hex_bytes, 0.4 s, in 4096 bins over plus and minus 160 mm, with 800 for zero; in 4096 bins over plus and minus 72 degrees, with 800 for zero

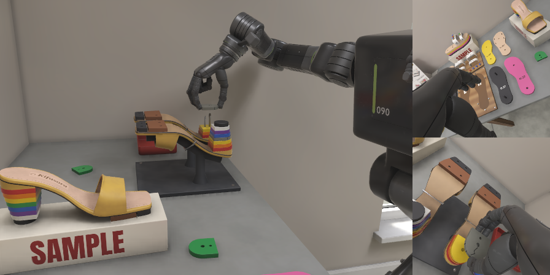R 9 163 929, 0 100 0, -98 0 -22, 43, tips 15 16 124, 24 75 125, 7 74 125, -10 40 60, -21 40 53. L 272 28 382, 0 100 0, 94 0 33, 96, tips 15 12 123, 21 -106 124, 4 -106 125, -13 -107 122, -28 -104 102. Base. Camera 343, 0 27 96, 100 -1 0

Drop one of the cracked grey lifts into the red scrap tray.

4CBA23844800800800B4F8008008008008008008008008007F58157D87FC80A7F0800800800800800800000800800800800800800800800800800800800800800800800800800
